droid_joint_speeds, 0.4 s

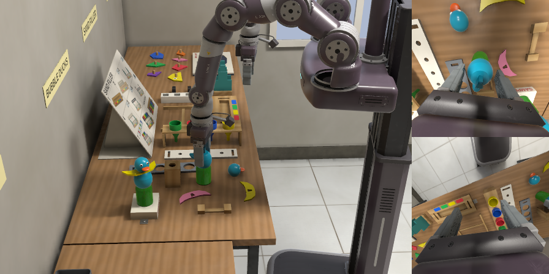R joints -3 14 36 118 1 12 3, 334 -173 252, 0 0 -100, 0 100 0, 88. L joints -6 53 34 79 0 14 0, 446 148 97, 0 0 -100, 10 99 0, 68. Torso joints 862. Base. Camera 177 1563 963, 16 -86 -48, -99 -17 -1

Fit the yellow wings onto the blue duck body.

[0.00, 0.00, 0.00, 0.00, 0.00, 0.00, 0.00, 0.07, 0.01, -0.56, 0.05, 0.45, 0.03, 0.08, 0.01, 0.28, 0.000, 0.000, 0.000, 0.000]
